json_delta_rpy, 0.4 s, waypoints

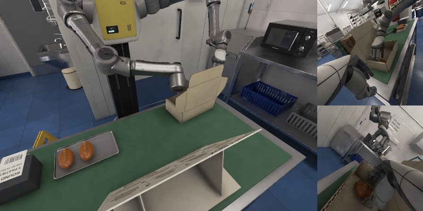R 593 285 911, 5 33 -94, -9 94 32, 57, tips 13 14 134, 25 87 135, 6 88 135, -11 88 132. L 502 458 998, -4 -19 -98, -81 58 -8, 29, tips 15 -28 134, 25 -73 136, 6 -73 136, -11 -74 131. Base. Camera 1109 -247 1420, -70 36 -62, 47 88 -2

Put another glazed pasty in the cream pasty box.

{"right": {"position": {"x": -1.2, "y": -24.5, "z": 68.1}, "rotation": {"roll": 0.0, "pitch": -0.1, "yaw": 0.0}, "grip": 0.62, "thumb": {"thumb_x": -0.9, "thumb_y": -2.5, "thumb_z": 0.0}, "index": {"index_x": 0.0, "index_y": 3.1, "index_z": 0.0}, "middle": {"middle_x": 0.0, "middle_y": 3.5, "middle_z": 0.0}, "ring": {"ring_x": 0.0, "ring_y": 2.5, "ring_z": 0.0}}, "left": {"position": {"x": -0.1, "y": -0.6, "z": 0.4}, "rotation": {"roll": -0.2, "pitch": -0.3, "yaw": 0.2}, "thumb": {"thumb_x": -0.3, "thumb_y": -0.3, "thumb_z": 0.1}, "index": {"index_x": 0.0, "index_y": 0.4, "index_z": -0.2}, "middle": {"middle_x": 0.0, "middle_y": 0.5, "middle_z": -0.1}, "ring": {"ring_x": 0.0, "ring_y": 0.1, "ring_z": 0.0}}, "base": {"forward": 0.0, "left": -0.6, "turn_left": 0.0}}
